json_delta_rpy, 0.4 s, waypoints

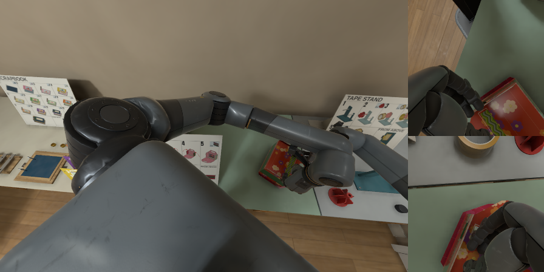R 613 -121 118, 11 69 -71, -10 -70 -70, 16, tips 17 32 123, 25 61 125, 6 69 127, -13 40 67. L 438 -131 196, 70 2 -72, 71 12 69, 26, tips 16 -26 123, 25 -68 124, 6 -69 124, -13 -40 66. Base. Head 40 60. Camera 102 42 740, 38 32 -87, 64 -77 0

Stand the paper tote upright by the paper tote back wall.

{"right": {"position": {"x": -45.0, "y": -85.3, "z": 17.2}, "rotation": {"roll": 0.5, "pitch": 0.0, "yaw": -0.1}, "grip": 0.21, "thumb": {"thumb_x": -0.1, "thumb_y": -4.1, "thumb_z": 0.0}, "index": {"index_x": 0.1, "index_y": 5.3, "index_z": 0.0}, "middle": {"middle_x": 0.0, "middle_y": -2.7, "middle_z": -2.5}, "ring": {"ring_x": 0.0, "ring_y": 0.0, "ring_z": 0.5}}, "left": {"position": {"x": -39.5, "y": 83.2, "z": 90.4}, "rotation": {"roll": -7.1, "pitch": 2.7, "yaw": 1.5}, "thumb": {"thumb_x": 0.1, "thumb_y": -0.4, "thumb_z": 0.0}, "index": {"index_x": -0.2, "index_y": -0.2, "index_z": -0.2}, "middle": {"middle_x": 0.0, "middle_y": -0.1, "middle_z": 0.0}, "ring": {"ring_x": -0.2, "ring_y": -0.5, "ring_z": -0.3}}, "head": {"pan": -0.1, "tilt": 0.0}}
